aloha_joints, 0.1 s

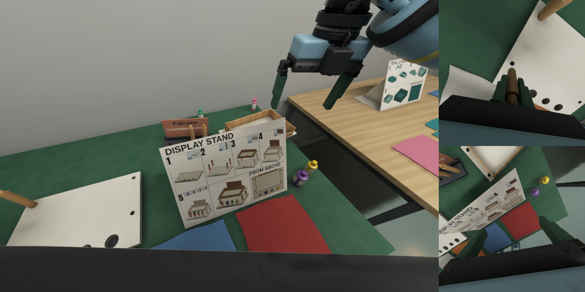R joints 122 35 -69 98 -76 115 -112, 458 -177 1194, 0 0 -100, 0 -100 0, 110. L joints 99 121 -92 112 91 -76 30, 198 627 943, 1 -1 -100, 62 -78 1, 21. Torso joints 457. Base. Camera 161 2 1372, 67 1 -74, 2 -100 0
[1.724, 2.103, -1.610, 1.954, 1.595, -1.329, 0.519, 0.19, 2.131, 0.611, -1.213, 1.704, -1.318, 2.012, -1.961, 1.00, 0.457, 0.000, 0.000, 0.000]

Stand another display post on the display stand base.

[1.718, 2.083, -1.635, 1.936, 1.587, -1.300, 0.524, 0.00, 2.131, 0.611, -1.213, 1.704, -1.318, 2.012, -1.961, 1.00, 0.457, 0.000, 0.000, 0.000]
